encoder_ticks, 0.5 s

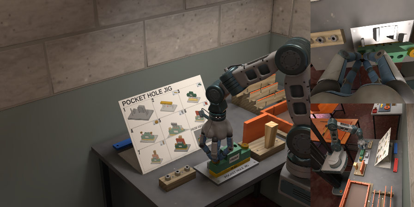R joints -82 66 8 124 0 48 165, 379 248 97, 0 0 -100, -86 -52 0, 13, tips 0 -16 157, 16 0 157, 0 16 157, -16 0 157. Torso joints 576. Base. Camera -401 1237 926, 67 -60 -44, -68 -73 -4
1118,2799,2137,3460,2046,2597,3922,13,0,-16,157,16,0,157,0,16,157,-16,0,157,576,0,0,2048

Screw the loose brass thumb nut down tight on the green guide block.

1130,2782,2119,3468,2049,2607,3347,14,0,-16,157,17,0,158,0,17,158,-17,0,158,576,0,0,2048
